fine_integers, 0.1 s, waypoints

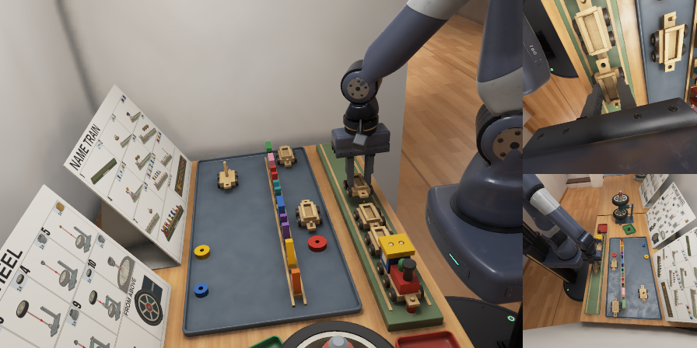R 302 -117 81, 1 0 -100, 100 2 1, 27. Base. Camera 518 661 601, -1 -85 -52, -99 7 -10
30220,-11693,8075,21930,22378,59,2697,0,0,0

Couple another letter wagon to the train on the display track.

29862,-11509,7675,22043,22274,-13,1701,-54,11,0
